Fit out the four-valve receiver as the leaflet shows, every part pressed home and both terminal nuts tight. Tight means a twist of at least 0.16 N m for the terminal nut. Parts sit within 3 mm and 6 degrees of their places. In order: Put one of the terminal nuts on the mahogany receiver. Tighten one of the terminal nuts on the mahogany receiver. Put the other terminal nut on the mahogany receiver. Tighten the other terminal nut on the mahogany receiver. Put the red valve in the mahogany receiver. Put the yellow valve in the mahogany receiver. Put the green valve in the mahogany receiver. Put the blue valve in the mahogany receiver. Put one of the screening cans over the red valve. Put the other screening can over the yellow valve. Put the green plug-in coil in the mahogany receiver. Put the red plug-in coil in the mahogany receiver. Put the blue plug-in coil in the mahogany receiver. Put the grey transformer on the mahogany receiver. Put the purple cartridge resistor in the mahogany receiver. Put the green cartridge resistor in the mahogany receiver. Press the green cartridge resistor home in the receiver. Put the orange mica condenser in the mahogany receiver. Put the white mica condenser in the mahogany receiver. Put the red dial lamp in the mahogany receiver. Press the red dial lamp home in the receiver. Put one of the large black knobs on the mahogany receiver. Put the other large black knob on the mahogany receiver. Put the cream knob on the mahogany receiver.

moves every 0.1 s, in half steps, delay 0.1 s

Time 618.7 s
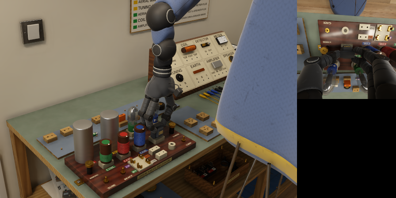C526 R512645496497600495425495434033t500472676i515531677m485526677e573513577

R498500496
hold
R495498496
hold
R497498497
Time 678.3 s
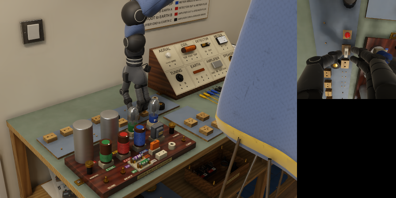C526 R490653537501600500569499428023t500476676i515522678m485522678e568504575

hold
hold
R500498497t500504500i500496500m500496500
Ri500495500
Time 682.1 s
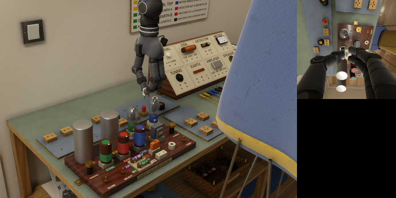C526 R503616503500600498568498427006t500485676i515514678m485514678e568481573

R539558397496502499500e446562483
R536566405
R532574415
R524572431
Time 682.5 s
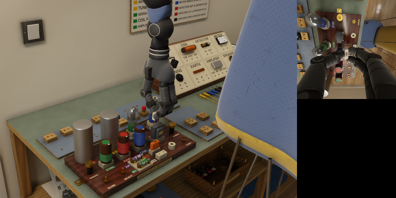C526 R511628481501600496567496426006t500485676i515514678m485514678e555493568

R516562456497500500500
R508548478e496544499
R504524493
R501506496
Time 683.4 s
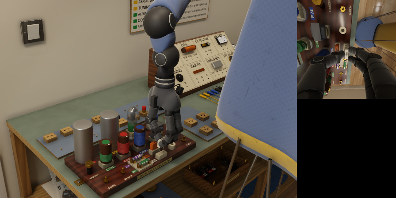C526 R514643471501600494567495426006t500485676i515514678m485514678e547508564

R500498500
hold
hold
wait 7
R500498497503504500500
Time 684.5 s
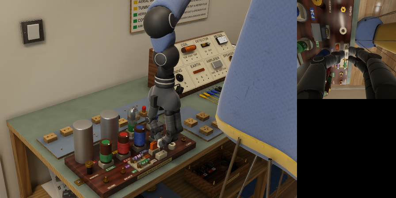C526 R514643471501600494567495426006t500485676i515514678m485514678e547507564

R500500494506508500500
R500504494506508500500
R500506494503506500500
R501508496500502500500
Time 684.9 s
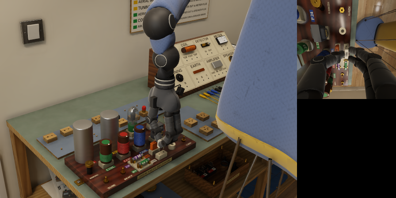C526 R514644471501600497564497423006t500485676i515514678m485514678e545508563

R500508497
R500508497
R500506497
R500506497
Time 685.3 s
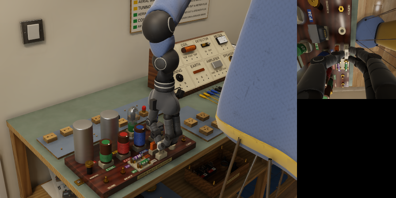C526 R514646471501600497563497423006t500485676i515514678m485514678e545510563

R500508497
R500506497
R500502497
hold
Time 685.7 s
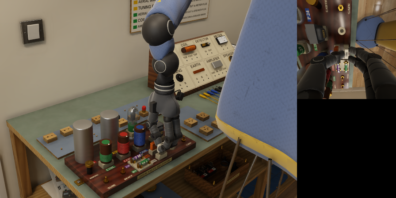C526 R514648471501600497564497423006t500485676i515514678m485514678e545511563

hold
Rt500506498i500495499m500495498
Rt500500501i500499500m500499500
Rt500498500i500501500m500501500
Rt500497500i500502500m500502500
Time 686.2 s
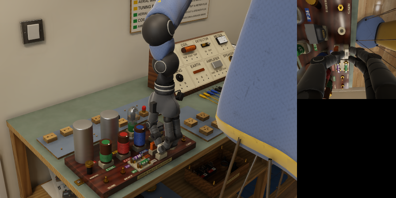C526 R514648470501600497563497423007t500484677i515515679m485515678e545511563

Rt500496499i500503499m500503499
Rt500496500i500503499
Rt500495501m500502500
Rt500494501
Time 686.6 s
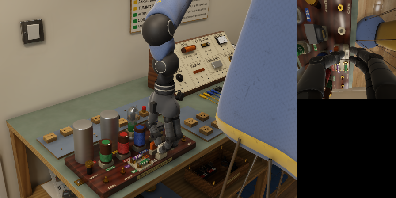C526 R514648470501600497564497423011t500484675i515518678m485518678e545512563

hold
Rt500493502
R498494499
R498488499t500493503
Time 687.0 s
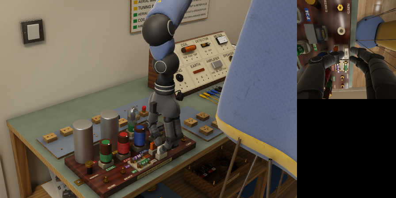C526 R515648470501600497564497423014t500483675i515519678m485519678e545512563

R498484499t500493502
R500482497t500494502
R503486497
Rt500501500
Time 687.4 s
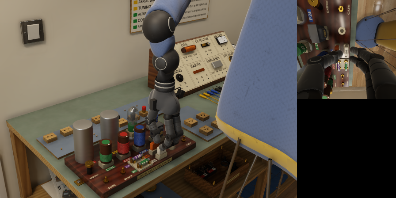C526 R514645470501600497563497423020t500476677i515519678m485519678e545509563

Rt500503499
Rt500504499
hold
Rt500506500i500496501m500495500
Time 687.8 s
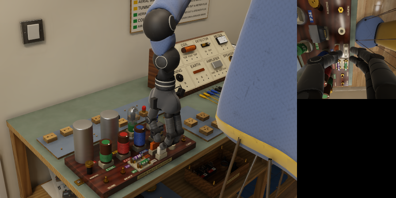C526 R515644470501600497563497423018t500478677i515519678m485519678e545509563

Ri500496500
Rt500505500i500495500m500495500
Rt500506500i500494500m500495500
Rt500506500m500495500
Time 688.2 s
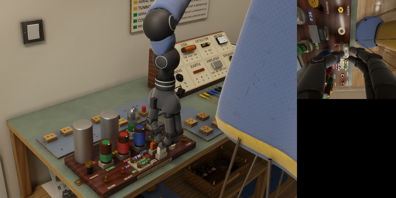C526 R515644470501600497563497423008t500484677i515515678m485515678e545509563

Rt500506500i500495500m500495500
Rt500504500i500495500m500495500
Rt500509496i500492497m500493497
R500500497t500521489i500483492m500483492
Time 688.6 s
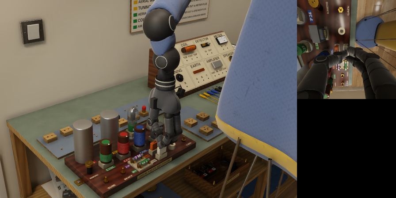C526 R515644470501600497563497423000t500491677i515509678m485509678e545509563

R500504497t500531481i500476487m500476487
R500508497t500526484i500479489m500479489
R500510497t500519490i500485493m500485493
R500510497t500511494i500491496m500491496
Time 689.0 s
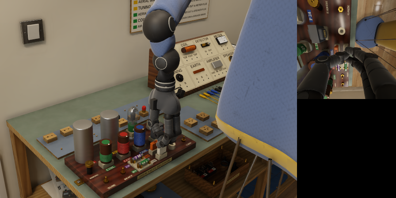C526 R515646470501600497563497423000t500497674i515504676m485504676e545510563

R500514497t500521487i500482491m500482491
R500518497t500528481i500477487m500477487
R500522497t500530480i500475486m500475486
R500498497
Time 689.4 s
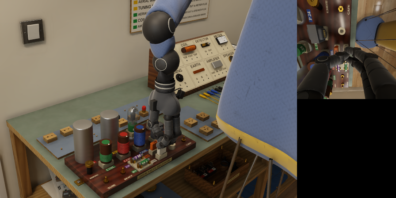C526 R515646470501600497564497423000t500497674i515504676m485504676e545511563

hold
Rt500529480
hold
hold
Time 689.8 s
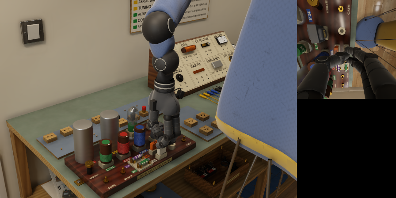C526 R514646471501600497563497423000t500498673i515504676m485504676e545511563

hold
R501490496
R500484497
R500488497
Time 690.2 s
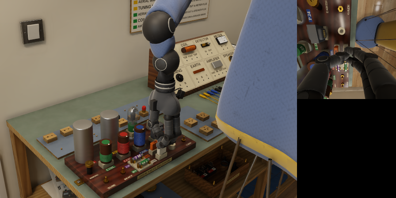C526 R515646470501600497563497423000t500498673i515504676m485504676e545510563

hold
hold
hold
R498478506500504500500t500525483i500479488m500479488
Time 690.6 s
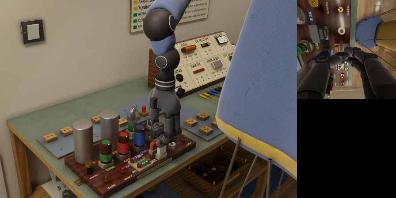C526 R515644470501600497563497423000t500498673i515504676m485504676e545509563

R496458520500508500500t500507494i500495496m500495496
R490444546502520501500t500485501i500513501m500513501
R486440572503534500500t500478503i500520503m500520503e567442538
R484436588501548498500e583436544
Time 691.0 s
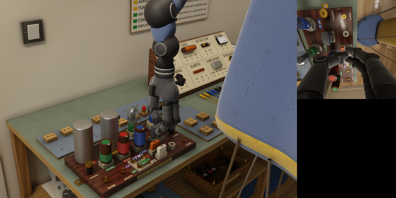C526 R513635478500600497555498416000t500491673i515509676m485509676e551503566

R480436595500556500500i500510502m500510502e593446542
R478442601501564498500i500503500e591458537
R481452604501570498500e588468532
R478464604503572500500e573478525
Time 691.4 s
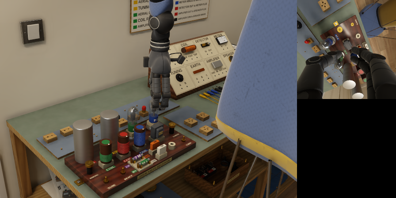C526 R509623500499600497513497401025t500475676i515523678m485523679e569491575

R479482603504570498500m500499500e564494523
R476496606504572498500t500501500i500499500e553506518
R476512606503570500500e547518516
R480540598503560500500e537536515
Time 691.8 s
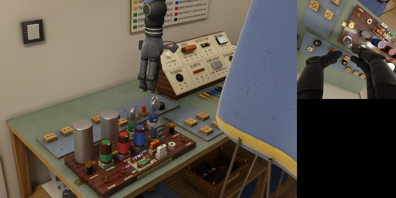C526 R505620523499600499460499408024t500475676i515523678m485523678e583488579

R485570586501550498500e518554510
R486582572501538498500
R486578557503528500500
R492566538503516503500
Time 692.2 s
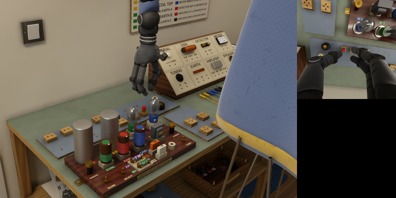C526 R501635542501600499431500428023t500476676i515522678m485523678e588498582

R495548519503508503500
R499526504
hold
R501498496
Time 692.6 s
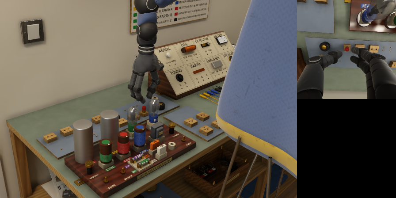C526 R500644547500600500426500432023t500476676i515522678m485523678e588505582

hold
hold
hold
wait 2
R500522497
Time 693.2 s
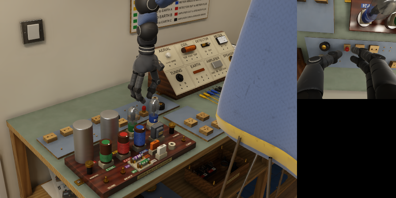C526 R501644547500600500427500432023t500476676i515522678m485523678e588506582

R498544499
R500552500
R498542499
R500524497
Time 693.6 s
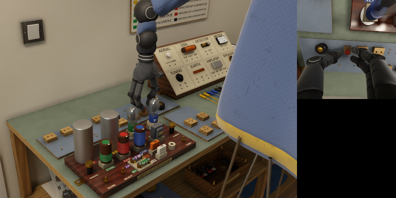C526 R501653547500600500427500432023t500476676i515522678m485523678e587511581

hold
R501498496
hold
R500498497
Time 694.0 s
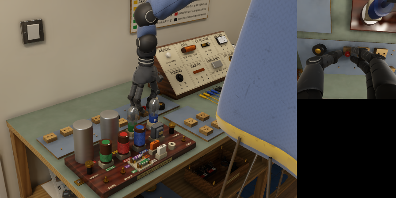C526 R501655547500600500427500432023t500476676i515522678m485523678e586513581

hold
Rt500504500i500495500m500494500
hold
Rt500505500i500495500m500494499
Rt500504500i500495500m500494499
Rt500504500i500495500m500494500
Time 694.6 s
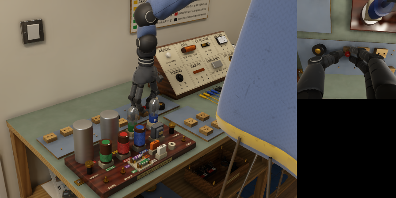C526 R500655547500600500427500432014t500480676i515518678m485517678e586514581

Rt500504500i500495500
Rt500499500i500498500m500495500
Rt500499500i500500499m500494500
Rt500504499i500496499m500498499
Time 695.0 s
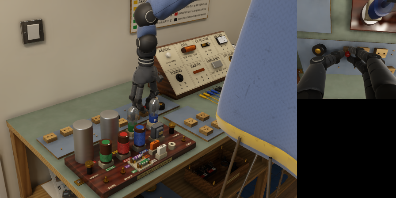C526 R500655547500600500427500432007t500483677i515514679m485512678e586514581

Rt500509497i500493497m500496497
Rt500510497m500495497
Ri500493497
R500494497
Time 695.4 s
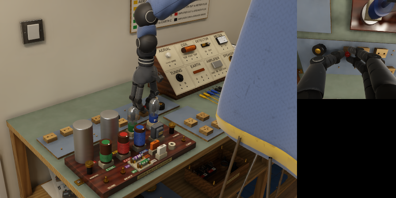C526 R500655547500600500427500432004t500484676i515513678m485509677e586514581

R498490499i500492497
R498486499
R500482497
R500480497
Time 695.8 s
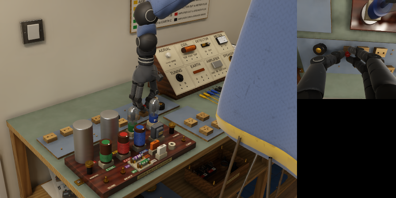C526 R500654547500600500427500432004t500485676i515513678m485509677e587513581

R501480498
R501480498
R500480497
R498484499
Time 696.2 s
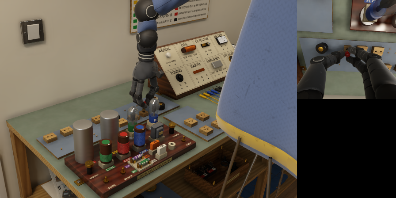C526 R501650547500600500427500432004t500485676i515513678m485509677e588511582

hold
hold
hold
R505478488
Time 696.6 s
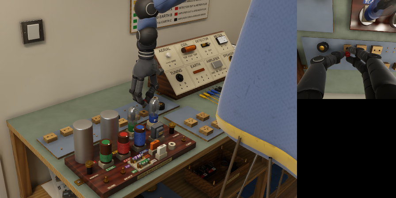C526 R500649547500600500427500432004t500485676i515513678m485509677e588510582

R508456478
R515434463
R518420450498498499500t500508497
R522408440t500509496i500491496e507442501
